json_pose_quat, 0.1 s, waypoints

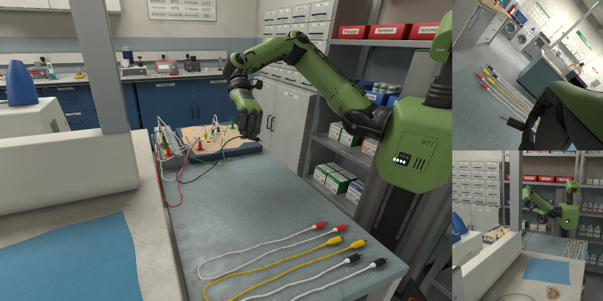R 493 -306 160, 25 12 -96, 37 91 21, 0, tips 17 36 106, 19 53 107, 7 45 63, -11 43 56. Base. Camera 910 74 411, -60 -67 -45, -75 67 1
{"arm": {"position": [0.493, -0.306, 0.160], "rotation": [0.109, 0.200, 0.970, 0.086], "gripper": 0.000, "thumb": [0.017, 0.036, 0.106], "index": [0.019, 0.053, 0.107], "middle": [0.007, 0.045, 0.063], "ring": [-0.011, 0.043, 0.056]}, "base": [0.000, 0.000, 0.000]}

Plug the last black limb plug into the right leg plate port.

{"arm": {"position": [0.495, -0.307, 0.159], "rotation": [0.104, 0.205, 0.969, 0.086], "thumb": [0.018, 0.042, 0.103], "index": [0.020, 0.048, 0.104]}, "base": [-0.015, 0.001, -0.078]}
